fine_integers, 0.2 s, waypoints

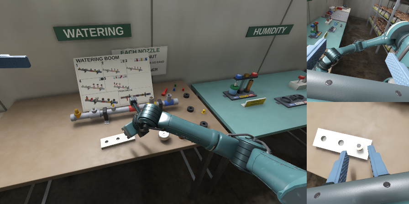R 543 -49 80, 54 28 -80, 48 -88 1, 36. L 362 141 449, -8 -99 -7, -100 8 0, 110. Base. Camera 113 -24 549, 77 -22 -60, -28 -96 0
54280,-4858,7991,-27553,-7060,-9317,3607,36197,14089,44901,11988,-12987,11178,11000,0,0,0

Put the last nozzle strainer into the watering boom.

54662,-4705,7511,-27550,-7055,-9310,3607,36202,14095,44898,11989,-12987,11178,11000,-1,0,0
